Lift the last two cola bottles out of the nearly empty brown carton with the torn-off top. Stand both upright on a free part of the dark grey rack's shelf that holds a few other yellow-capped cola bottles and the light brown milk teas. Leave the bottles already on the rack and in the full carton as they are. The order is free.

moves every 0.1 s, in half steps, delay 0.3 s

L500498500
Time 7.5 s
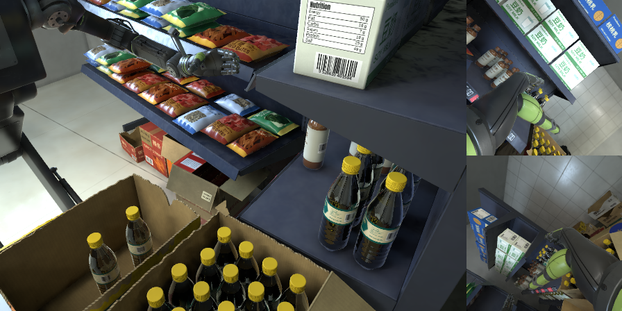C536 R409564327566484574573490432096t515488623i521606624m504606625r487607622l472604602e300607343 L485582466510483402404525486096t515512623i521394624m504394625r487393622l472396602e397589551

hold
R498498499 Li501500500r500511501l500502501
R498498499 L498498499i502500500m501500500r500542494l502524507
Li502500500m502500500r502563467l506554496
Lr503550448l507560468
Ll505537455
Ll501510466
Ll500500486
Lt500499500i500501500m500501500r500499495l500499494
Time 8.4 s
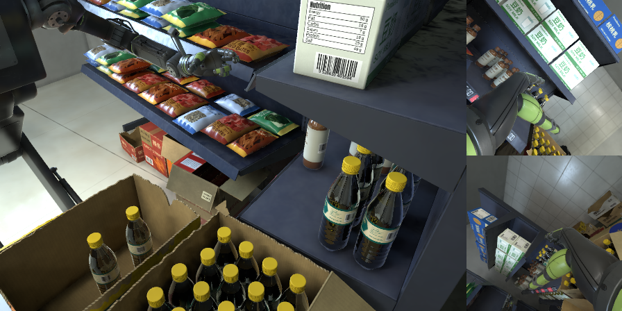C536 R409564327566484574573490432096t515488623i521606624m504606625r487607622l472604602e299607343 L485582466510483402404525486096t515512623i523395624m506394625r490460580l478459585e396589551

L495504495502500501500t500488501i500515501m500512500
L488512486507498502500
L477522475512496505500t500486501i501513500m500512500
L466530463517494508500t500495500i501504500m500505500
L457542453521492511500t500494500i500503500m500505500
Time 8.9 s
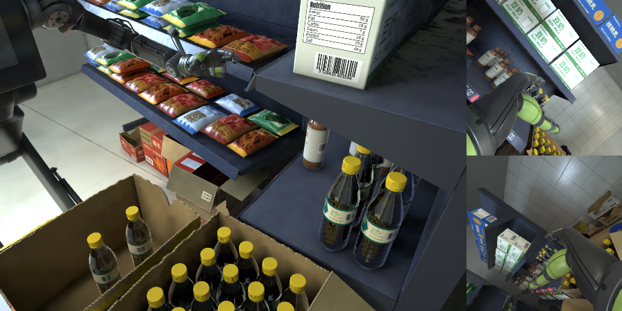C536 R409564327566484574573490432096t515488623i521606624m504606625r487607622l472604602e299607343 L484583465510484402404525486095t515509624i523400625m506397625r490460567l478461560e396589551

L448550443526490514500m500505500
L444556436531488515500t500493500i500504500m500503500r500500499l500500499
L442560434531490517500t500499500i500501500m501500500r499500500
L441562432531490517500m500501500r499500500
L441564432533490516500m500501500r500500501l501500500e434564405
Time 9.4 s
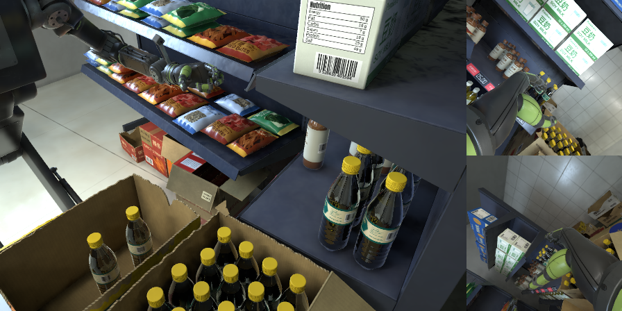C536 R409564327566484574573490432096t515488623i521606624m504606625r487607622l472604602e299607343 L475594455518502402403519483068t515495624i524412625m506411625r490460566l479461560e386601546

L441564432533488516500r501500500e437554401
L441562432533490516500e445540407
L443562432531490517500e462526423
L443562432531490517500e478518438
L444564434531490517500e489516443
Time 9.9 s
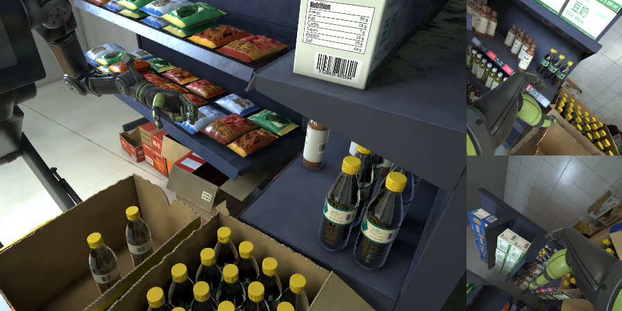C536 R409564327566484574573490432096t515488623i521606624m504606625r487607622l472604602e299607343 L460612437526533409403510476065t515493624i524414625m506413625r490460566l479461559e367620521

L444564434533488516500e503516446
L446562435533490514500e518514448
L449558437531490515500e531514451
L455552445526492514500e540514455
L464542456521492511500e541512460
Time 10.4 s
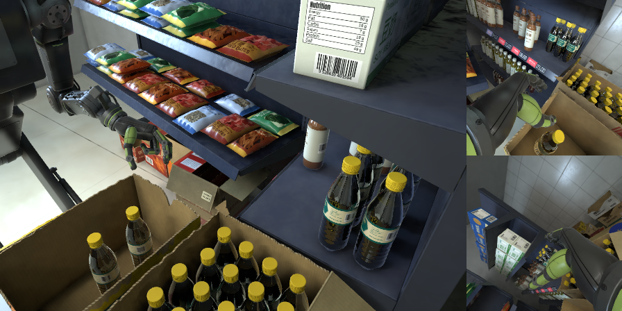C536 R409564327566484574573490432096t515488623i521606624m504606625r487607622l472604602e299607343 L444630419527562426405503468065t515493624i524414625m506413625r491460566l479461559e360626502

L473532468517494508500e535508468
L482522478510498506500e525504475
L491512488505500505500e513502486
hold
hold
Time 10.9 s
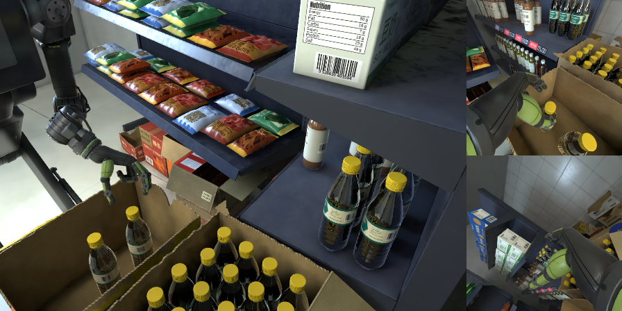C536 R409564327566484574573490432096t515488623i521606624m504606625r487607622l472604602e299607343 L433644405525579444408501460065t515493624i524414625m506413625r491460566l479461559e370629491

L500500502500500500500
hold
Lt500499500i500501500m500501500
L500504502t500497500i500502500
L502512501t500489500i500505500m500505499r499500498l500500499e514500507
L506524500t500495500i500505500m500505500r499500500l500500501e530500511
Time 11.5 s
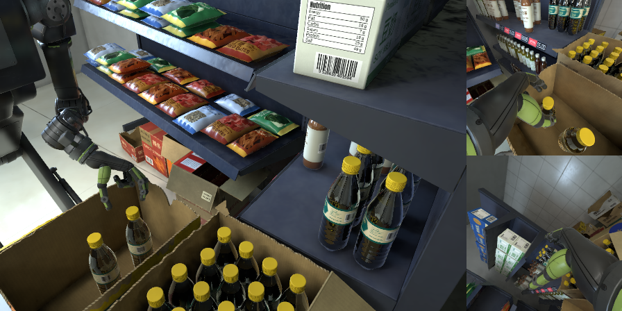C536 R409564327566484574573490432096t515488623i521606624m504606625r487607622l472604602e299607343 L432646404524581446408500460065t515493624i524414625m506413625r491460566l479461559e371629489

L508532498t500497500m500505500l500500501e538500513
L508536498t500497500i500503500m500502500l500500501e543500514
L510538499t500490499i500505500m500504499r500499498l500500498e542498512
L508532500t500496500i500505500m500505500r501500500l501500500e535498509
L504520501t500497500i500505500r500500501l500500501e526498506
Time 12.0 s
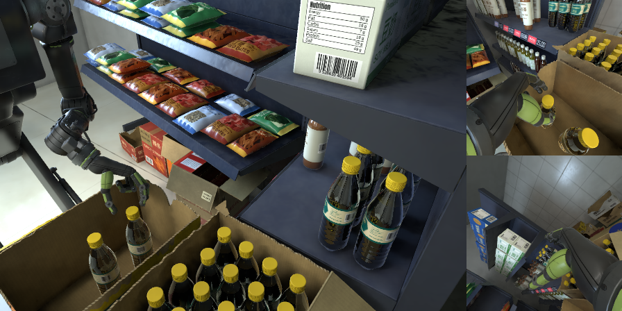C536 R409564327566484574573490432096t515488623i521606624m504606625r487607622l472604602e299607343 L433652403524581446408500460052t515486624i524419625m506419625r490460566l479461560e379629492

L502512501t500498501i500505500m500504501r500500501l500500501e516498504
Lt500497500i500505500m500504500
Lt500496500i500505500m500505500
Lt500495500i500505500m500505500
Li500505500m500505500
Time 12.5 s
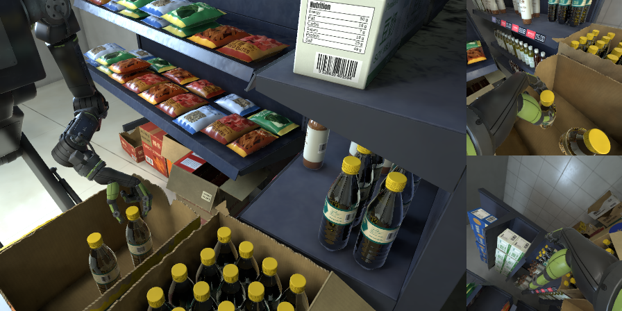C536 R409564327566484574573490432096t515488623i521606624m504606625r487607622l472604602e299607343 L434658403524581446408500460038t515479625i524427625m506425625r490460566l478461560e385629493

Lt500496500i500505500m500505500
Lt500495500i500505500m500505500
Lt500495500i500505500m500505500
Lt499500500i500500499m500505500
Lt500494498i499503499m500502499
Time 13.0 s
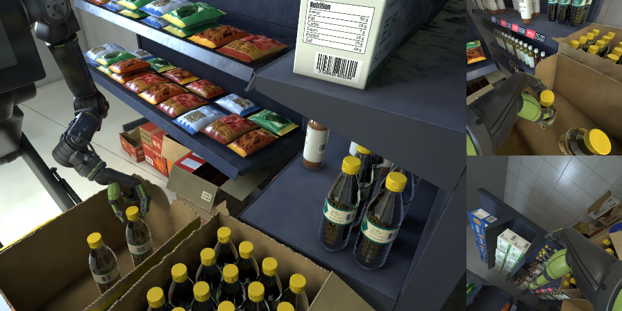C536 R409564327566484574573490432096t515488623i521606624m504606625r487607622l472604602e299607343 L434658403524581446408500460024t515473625i524434626m506433625r490460566l478461560e385629493

Lt501485495i499507498m500505497r500500497l501500497
Lt502477492i499511497m500508496
Lt502479493m500510496r500500497
Lr500500497l501500497
hold
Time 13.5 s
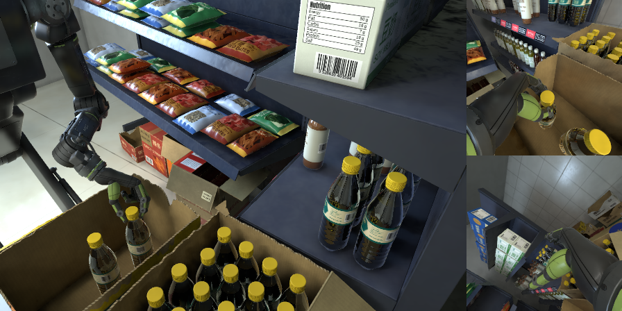C536 R409564327566484574573490432096t515488623i521606624m504606625r487607622l472604602e299607343 L434658403524581446408500460021t515471624i523436625m506435625r490460565l479461559e385629493

Lr500500497
Lr500500497l500500498
hold
hold
L500496502r500499498l500499498
L501494504
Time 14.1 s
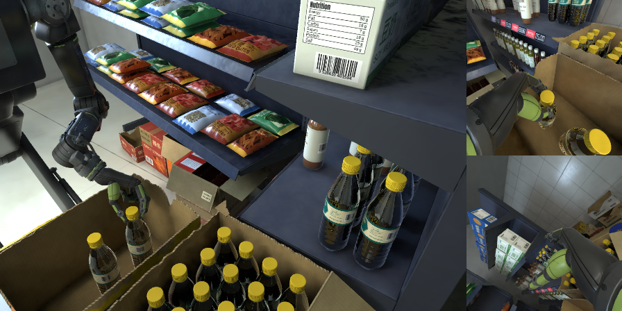C536 R409564327566484574573490432096t515488623i521606624m504606625r487607622l472604602e299607343 L434658403524581446408500460019t515470624i524437625m507435625r490460559l479461553e384629493

hold
L500496502r499499499l500499499
hold
L500492502
L500480502i498511497r500498499l500499500e521498503
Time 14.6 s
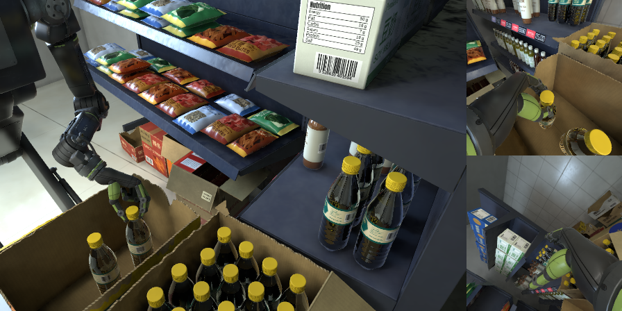C536 R409564327566484574573490432096t515488623i521606624m504606625r487607622l472604602e299607343 L434658403523581446408500460019t515470624i524437625m507435625r490459557l479460551e384629493

L502466501e535496501
L506450499e528496495
L510432498e519498485
L517414494e520498472
L525404492t505480494m499510496e527498460
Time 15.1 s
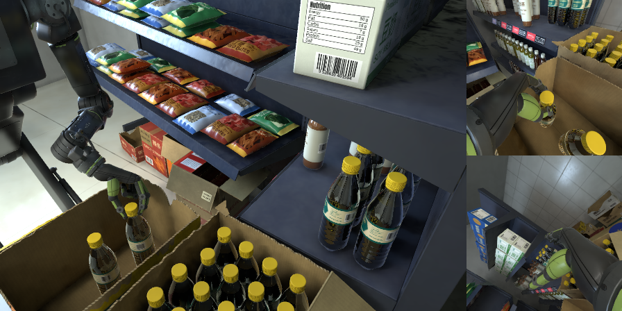C536 R409564327566484574573490432096t515488623i521606624m504606625r487607622l472604602e299607343 L435654403524581446408500460019t514470624i524437625m507435625r490457556l478458551e388628494

L530400488500498500500e534496448
L532396488e538490441
L532394488e541484436
L532394488e544480431
L537396491500498500500e550476431
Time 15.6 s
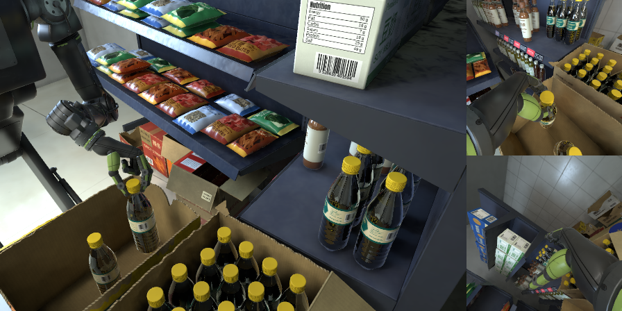C536 R409564327566484573573490432096t515488623i521606624m504606625r487607622l472604602e299607343 L441631400524581447409500459019t515471624i524437625m506435625r490457556l478458551e395627485

L542398495e553466435
L551404505498496500500e554462445
L559410514e556460459
L570422523500494498500e555462473
L579436535500492498500
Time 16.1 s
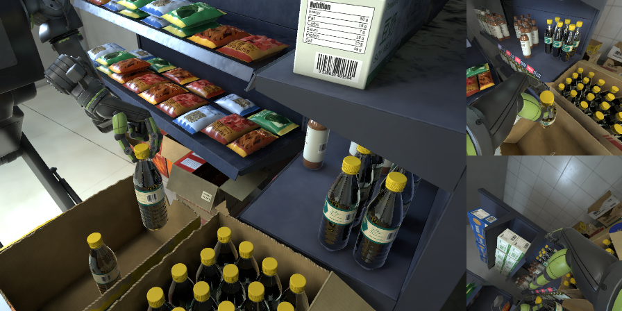C536 R409564327566484573573490432096t515488623i521606624m504606625r487607622l472604602e299607343 L451604397524581447409500458019t515471624i524437625m506436625r490457556l478458551e408621467

L584454546500492498500
L586466552498494499500
L587480558498492499500
L588492560498492499500
L586500562500492498500
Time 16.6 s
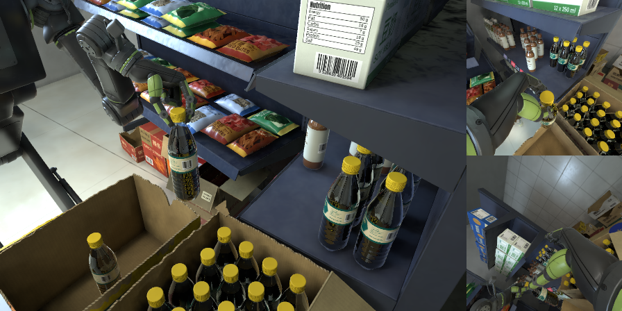C536 R409564327566484574573490432096t515488623i521606624m504606625r487607622l472604602e299607343 L472587406527581448412500453019t516471624i524437625m506436625r490457556l478458551e422611461

L584504563500492498500
L584504563498490499500
L586504561498490499500
L586506552500492498500
L585506540499494496500
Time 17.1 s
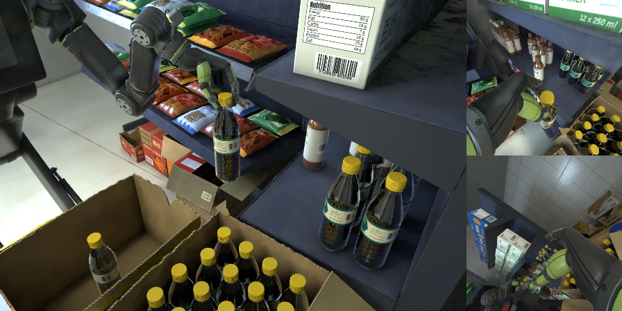C536 R409564327566484574573490432096t515488623i521606624m504606625r487607622l472604602e299607343 L498588423532580449416499446019t516471624i524437625m506436625r490457556l478458551e430608472

L577506526
L569508511500496498500
L566508500
L564508492
L559508487t503479493m500508497
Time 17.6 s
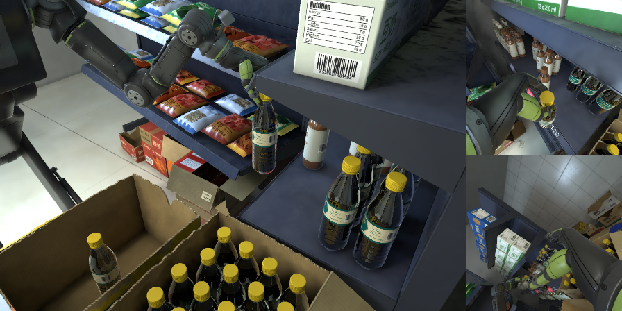C536 R409564327566484574573490432096t515488623i521606624m504606625r487607622l472604602e299607343 L521591432535580451418500442019t516471624i524437625m506436625r490457556l478458551e435603475

L550508485
L536504487
L520500491
L507496496
L500494500
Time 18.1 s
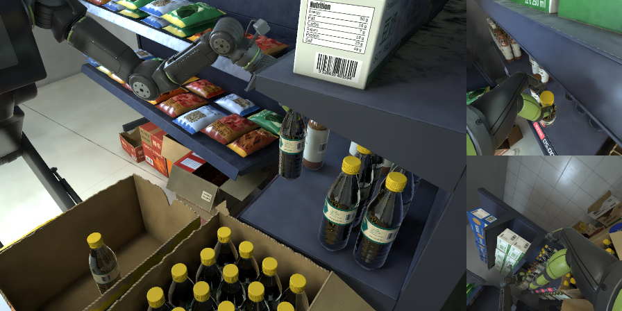C536 R409564327566484574573490432096t515488623i521606624m504606625r487607622l472604602e299607343 L536594430535580451419500442019t515471624i524437625m506436625r490457556l478458551e441596471

hold
hold
hold
hold
L496494499
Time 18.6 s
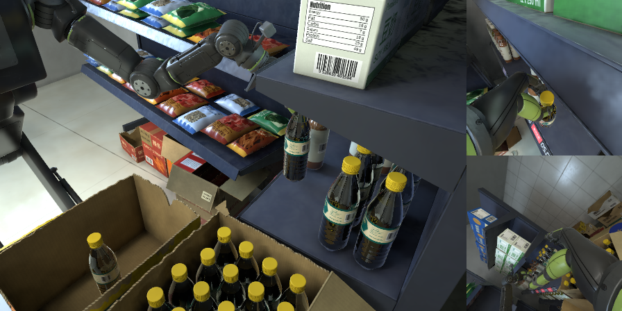C536 R409564327566484574573490432096t515488623i521606624m504606625r487607622l472604602e299607343 L538595429535580451419500442019t515471624i524437625m506436625r490457556l478458551e441595471

hold
hold
hold
hold
hold
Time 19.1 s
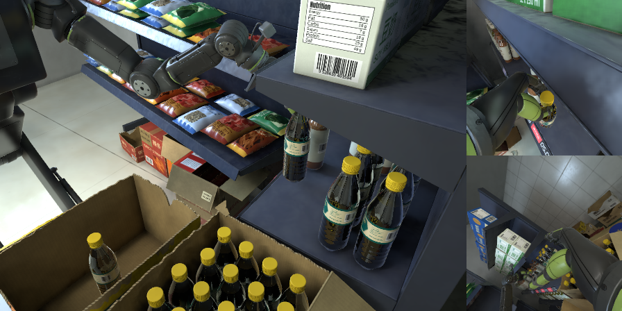C536 R409564327566484574573490432096t515488623i521606624m504606625r487607622l472604602e299607343 L538595429535580451419500442019t515471624i524437625m506436625r490457556l478458551e441595470

hold
hold
hold
hold
L498498500
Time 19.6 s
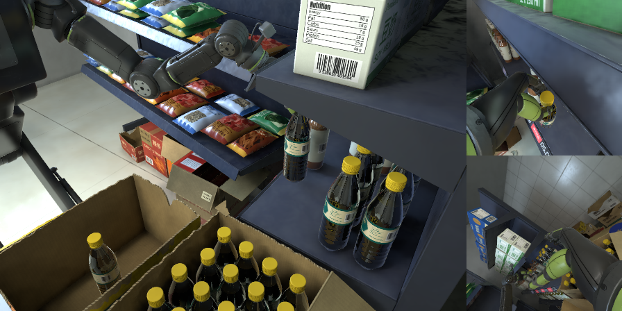C536 R409564327566484574573490432096t515488623i521606624m504606625r487607622l472604602e299607343 L538595429535580451419500442019t515471624i524437625m506436625r490457556l478458551e441595470

L500502500
L500504500
L500504500
L500504500
L500506498
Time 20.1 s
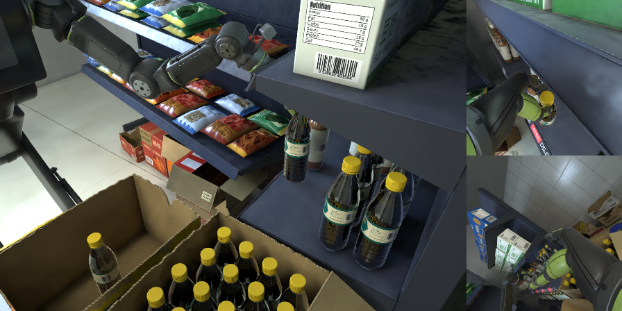C536 R409564327566484574573490432096t515488623i521606624m504606625r487607622l472604602e299607343 L538596428535580451419500442019t515471624i524437625m506436625r490457556l478458551e441595470

L500506498
L500506500
L499494502
L498494500
hold
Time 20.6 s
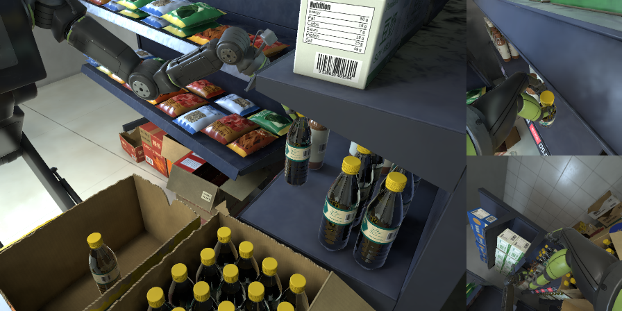C536 R409564327566484574573490432096t515488623i521606624m504606625r487607622l472604602e299607343 L539598428536579451419501442019t515471624i524437625m506436625r490457556l478458551e440596470

hold
hold
hold
hold
L501496496498498500500
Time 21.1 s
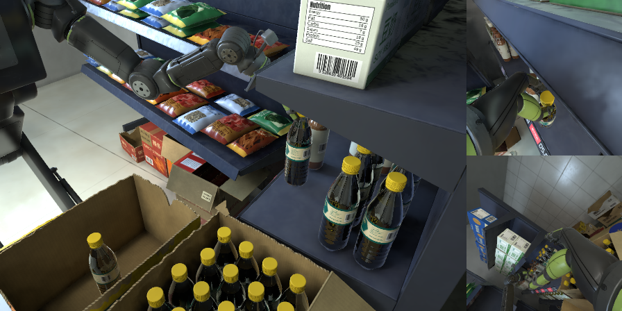C536 R409564327566484574573490432096t515488623i521606624m504606625r487607622l472604602e299607343 L539598428535580451419500442019t515471624i524437625m506436625r490457556l478458551e441595470

L504500491t503484495i499508497m500506498
L503500487t501494498i500503499m500502499
L503500487t500501500i500499500m500499500
L501500489t500503500i500497500m500497500
L499500494t500505500i500495500m500495500
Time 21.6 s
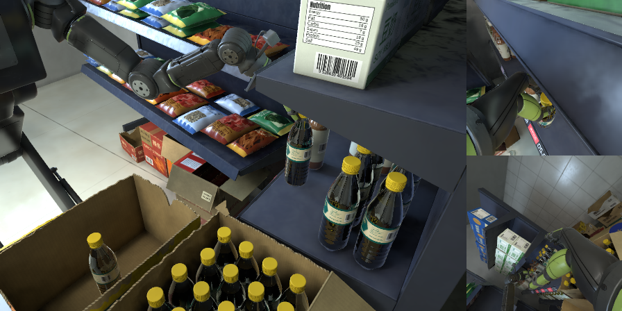C536 R409564327566484574573490432096t515488623i521606624m504606625r487607622l472604602e299607343 L540598426536579451419500441020t515471624i524437625m506435625r490457556l478458551e441594468

L495500497t500516500i499482500m500483500r500502504l501502503
Lt500520500i500479500m499476500r500501504l500501503
Lt500515500m499476499r500502507l501502505
Lm500492500l500501503
Lm500503500r500500503
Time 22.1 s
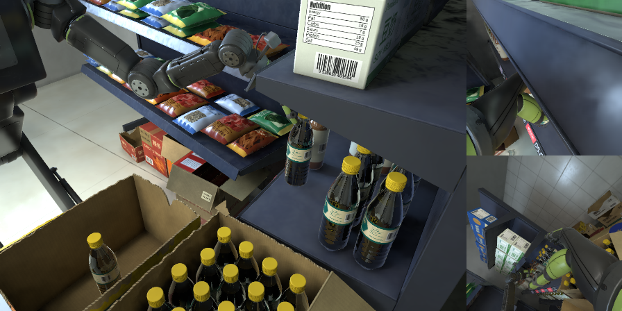C536 R409564327566484574573490432096t515488623i521606624m504606625r487607622l472604602e299607343 L540598424536579451419500441044t515482625i524424626m506422625r490458558l478459553e441593467

Lm501507501r500500502l500500502
Lr500500502
Lm500502500r500500502
Ll501500502
L499498504r500500501
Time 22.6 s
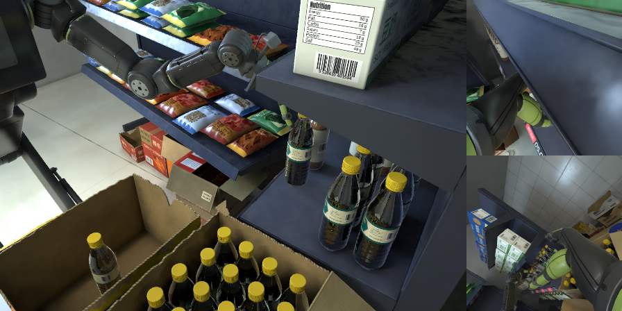C536 R409564327566484574573490432096t515488623i521606624m504606625r487607622l472604602e299607343 L540598424536579451419500441066t515494624i524413625m506412625r490459564l478460557e441594467

hold
hold
hold
L488496511
L477494522
L466494536
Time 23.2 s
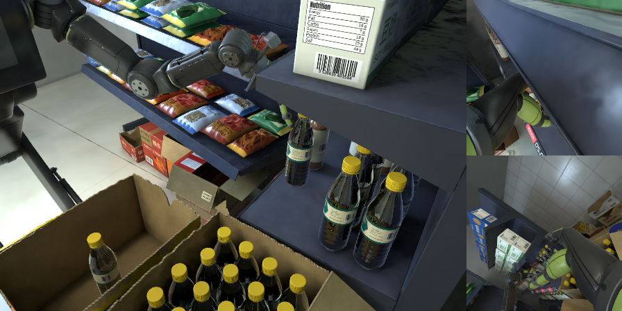C536 R409564327566484574573490432096t515488623i521606624m504606625r487607622l472604602e299607343 L540598424536579451419500441065t515494624i524413625m506414625r490459566l479461559e441594467

L454494545
L440496546500504500500
L428502539500506500500
L417516515500512500500
L410530486500518500500e450548531
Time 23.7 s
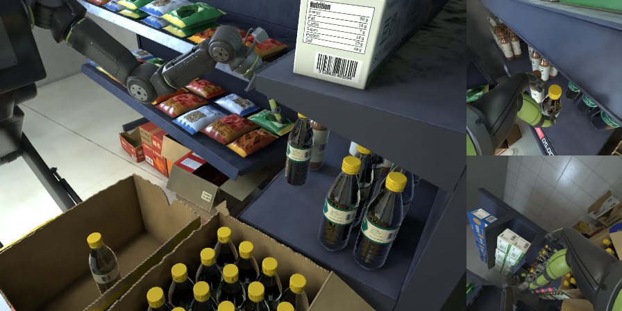C536 R409564327566484574573490432096t515488623i521606624m504606625r487607622l472604602e299607343 L531598432536579451419500441065t515494624i524413625m506413625r490459566l479460559e436603475

L409540466500522500500
L410542457500524502500
L410544455500526502500
L410542455500524500500
L410542457498524500500
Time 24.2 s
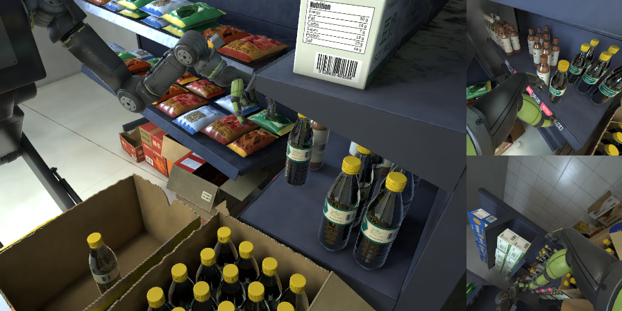C536 R409564327566484574573490432096t515488623i521606624m504606625r487607622l472604602e299607343 L508605431529579446412501453065t515494624i524413625m506413625r490459566l479460559e422615482

L412540456499524502500e449526519
L412540456500524500500
L410540457500524500500
L410540455500524500500
L410538455500524500500e459512517
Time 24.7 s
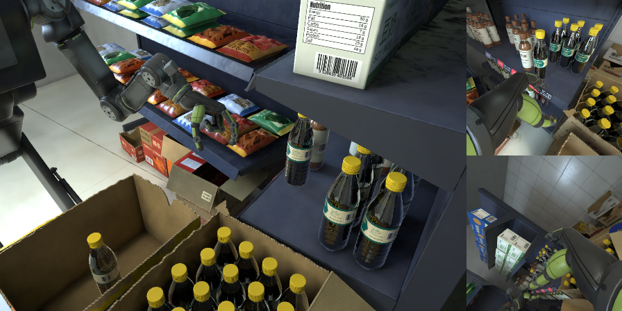C536 R409564327566484574573490432096t515488623i521606624m504606625r487607622l472604602e299607343 L486615419517579442404500472065t515494624i524413625m506413625r490459566l479460559e410622486

L410536457500524500500e474506529
L413536458500524502500e483502529
L412536456500524502500e476504519
L410538455500524500500
L410536455500524500500e469506506
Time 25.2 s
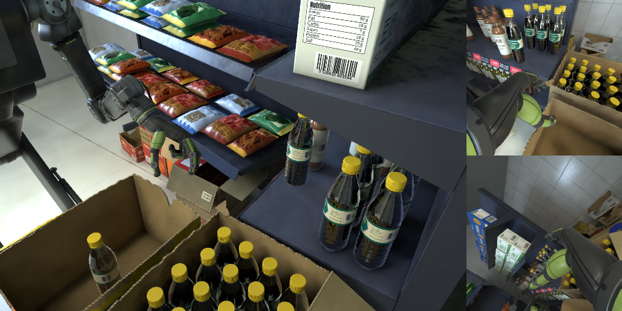C536 R409564327566484574573490432096t515488623i521606624m504606625r487607622l472604602e299607343 L459627405503580440400501496065t515494624i524413625m506413625r490459566l479460559e397627492

L410534455498524500500e488502509
L415534458498524500500e498500509
L420534463500522502500e492502500
L432528468500520502500e486502493
L444520473500516500500e499500496
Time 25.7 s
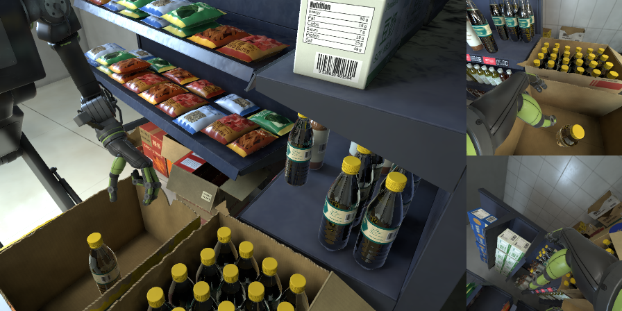C536 R409564327566484574573490432096t515488623i521606624m504606625r487607622l472604602e299607343 L436637394491580441401501516065t515494624i524413625m506413625r490459566l479460559e391628494

L460514481500510500500e513498501
L477508489500506500500e516498500
L490502494
hold
L499498502
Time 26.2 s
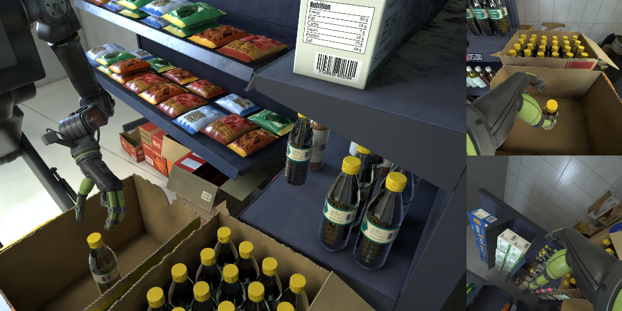C536 R409564327566484574573490432096t515488623i521606624m504606625r487607622l472604602e299607343 L418644385481580444405500532065t515494624i524413625m506413625r490459566l479461559e391628493

hold
L500500502t500496500i500504500m500504500
L502508500t500494500i499503500m500503500r500500499
L501518496t500496500i500504500m500504500r500501500
L500530494500502500500t500499500i500501500m500501500
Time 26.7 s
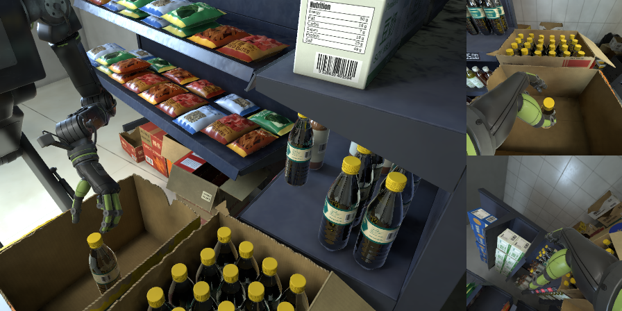C536 R409564327566484574573490432096t515488623i521606624m504606625r487607622l472604602e299607343 L417644384481580444406500533065t515493624i524413625m506414625r490459566l479460559e391628493

L500538492t500493500i500505500m500504500r500500499l500500499
L502540491t500498500i500503500m500502500r500499500l500501500
L500536492t500494500i500503500m500503500r500499499l500500499
L501528496i500504500m500504500r500500501l500500501
L501520498t500496500i500505500m500505500
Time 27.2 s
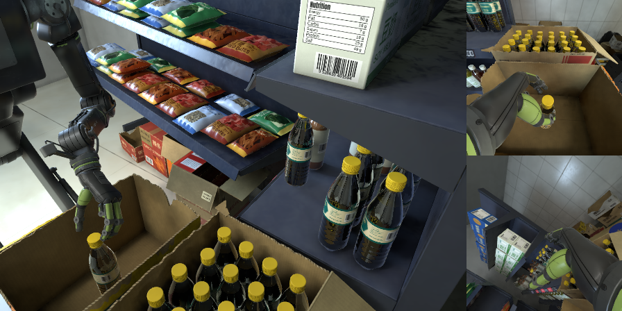C536 R409564327566484574573490432096t515488623i521606624m504606625r487607622l472604602e299607343 L418651382480580444406500534055t515488624i524418625m506418625r490460566l479460559e390628492

Lt500496500i500505500m500505500
Lt500496500i500505500m500505500
Lt500496500i500505500m500505500
Lt500496500i500505500m500505500
Lt500496500i500505500m500505500
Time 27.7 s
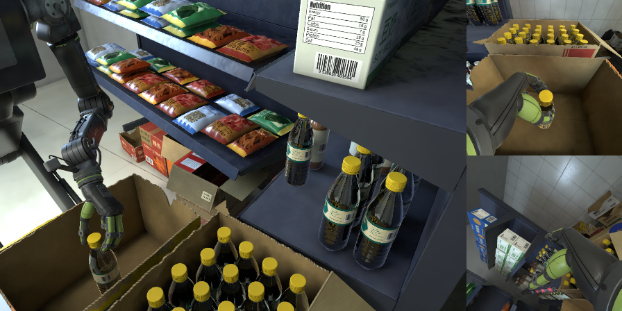C536 R409564327566484574573490432096t515488623i521606624m504606625r487607622l472604602e299607343 L418658380480580444406500534041t515481624i524425625m506425625r490460566l479461560e389628491

Lt500496500i500505500m500505500
Lt500495500i500505500m500505500
Lt500495500i500505500m500499500
Lt500495500i500505500m500498500
Lt500499500i500501500m500501500
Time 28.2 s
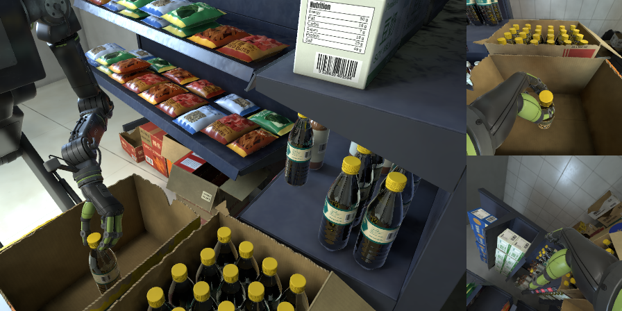C536 R409564327566484574573490432096t515488623i521606624m504606625r487607622l472604602e299607343 L418658380480580444406500534028t515475625i524433625m506432625r490460566l479461560e389628491

Lt500491497i499505498m500507498r500500498l500500499
Lt501483495i498509497m500510497r500500497l501500497
Lt502479493i498511496m500510496r500500497
Lr500500497l501499497
Li499511497m499511496r500500497
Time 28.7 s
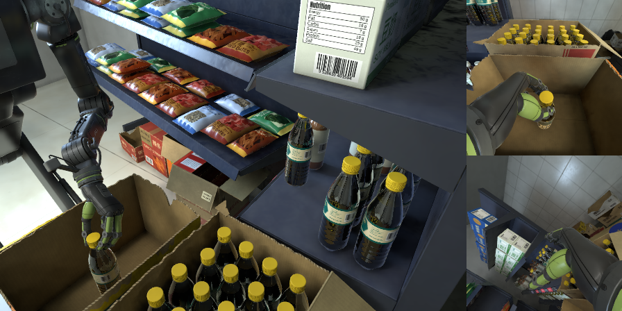C536 R409564327566484574573490432096t515488623i521606624m504606625r487607622l472604602e299607343 L418658380480580444406500534021t515471625i524436626m506434625r490460566l478461560e389628491

Lr500500497l500500498
Lr500500497l500500498
L500486502
L502470501t502480493r500499497l500499498e515496500
L509448504498498500500
